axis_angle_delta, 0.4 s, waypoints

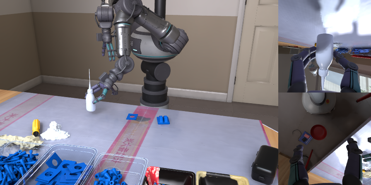R 271 52 870, 0 0 -100, 0 100 0, 83, tips 0 -50 96, 8 49 97, -8 49 97. L 418 259 778, 81 15 -56, -20 98 -1, 31, tips 0 21 96, 8 -21 96, -8 -21 97. Camera 666 1063 1124, -44 -82 -36, -88 48 0

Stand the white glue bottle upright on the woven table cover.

right position: 0.0 0.0 0.0
left position: -0.1 -0.1 -1.8; rotation: 0.90 -0.01 -0.44 1.2; gripper: 1.6; thumb: 0.0 -0.5 -0.1; index: 0.0 0.3 0.0; middle: 0.0 0.4 -0.1
